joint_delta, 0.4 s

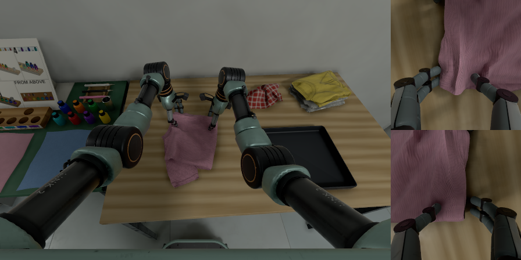R joints 44 -13 52 3 -95 19, 626 -71 826, 0 21 -98, 98 -17 -4, 55, tips 0 -36 146, 12 35 147, -12 35 147. L joints 53 -10 36 7 -89 -1, 647 79 826, -3 -22 -98, -99 17 0, 55, tips 0 37 146, 12 -36 146, -12 -35 147. Torso joints 706. Base. Head 0 54. Camera 128 0 1457, 58 0 -81, 0 -100 0

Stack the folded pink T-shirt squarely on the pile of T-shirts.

R498501496501506499501t500499500i500500500m500500500 L502500490500509499500t500500500i500499500m500500500 B500500500 E500500
